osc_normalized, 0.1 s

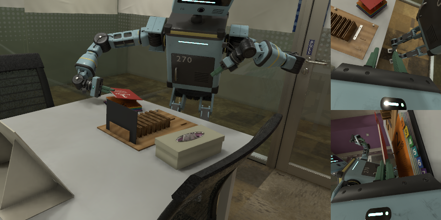R 355 -411 88, 0 99 -13, 10 -12 -99, 3. L 349 155 262, -23 -67 -71, -94 33 -1, 39. Base. Camera 1844 225 576, -92 -20 -34, -23 97 7

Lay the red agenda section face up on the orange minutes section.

[0.002, -0.004, -0.008, 0.001, 0.007, 0.000, 1.00, 0.000, 0.000, 0.000, 0.000, 0.000, 0.000, 0.29, 0.000, 0.000, 0.000]
